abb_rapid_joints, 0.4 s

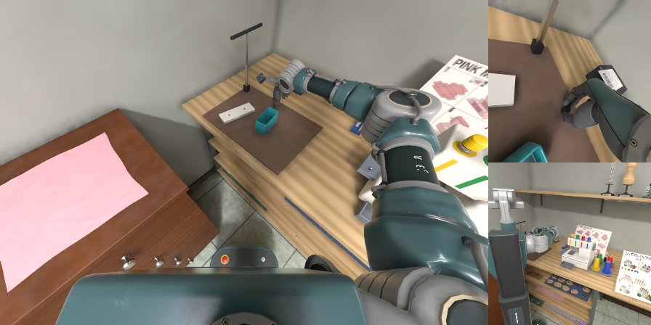R joints 84 29 -99 61 63 -49 51, 750 -154 29, 1 0 -100, 100 -8 1, 12, tips 15 34 125, 24 60 126, 6 62 125, -10 40 66, -21 39 59. Torso joints 630. Base. Head 0 59. Camera 123 -3 536, 51 0 -86, 0 -100 0
MoveAbsJ [84.3,28.5,-99.4,60.9,62.5,-49.4,51.1], vmax, fine, tool0;
g_MoveTo 12.0;
Set_thumb [15.2,33.7,125.0];
Set_index [24.1,59.9,125.9];
Set_middle [5.8,61.5,125.0];
Set_ring [-9.6,40.1,65.8];
Set_little [-21.2,39.0,59.5];
Set_torso [630.3];
Set_base [0.0,0.0,0.0];
Set_head [-0.1,58.8];

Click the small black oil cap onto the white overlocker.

g_MoveTo 0.0;
Set_thumb [15.0,38.1,123.1];
Set_index [23.2,56.6,124.8];
Set_middle [5.8,58.6,124.8];
Set_little [-21.1,39.0,58.9];
Set_base [-0.1,0.1,0.0];
